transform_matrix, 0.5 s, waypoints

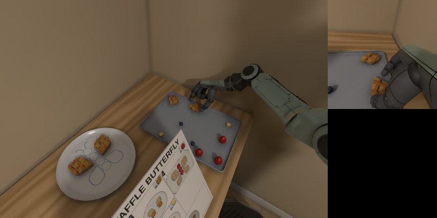R 591 -34 39, 1 47 -88, 100 -1 0, 34, tips 19 20 149, 20 93 150, 8 53 89, -13 48 80. Base. Camera 217 390 593, 57 -36 -74, -52 -85 2
matrix: 0.012 1.000 0.005 0.591 0.880 -0.013 0.474 -0.034 0.474 -0.001 -0.880 0.039; gripper: 0.034; thumb: 0.019 0.020 0.149; index: 0.020 0.093 0.150; middle: 0.008 0.053 0.089; ring: -0.013 0.048 0.080
base: 0.000 0.000 0.000

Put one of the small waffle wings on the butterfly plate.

matrix: 0.012 1.000 0.006 0.591 0.874 -0.013 0.485 -0.033 0.485 0.000 -0.874 0.024; gripper: 0.036; thumb: 0.019 0.018 0.149; index: 0.020 0.094 0.150; middle: 0.008 0.053 0.090; ring: -0.013 0.049 0.080
